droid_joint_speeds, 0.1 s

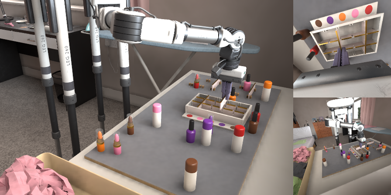R joints 29 95 -99 104 96 -76 -35, 698 204 97, -3 8 -100, -95 -31 0, 2. Torso joints 634. Base. Camera 1224 -638 540, -69 59 -43, 65 76 0

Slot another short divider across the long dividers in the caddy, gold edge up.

[0.10, -0.11, -0.03, 0.05, -0.07, 0.12, -0.05, 1.00, -0.001, 0.000, 0.000, 0.00]
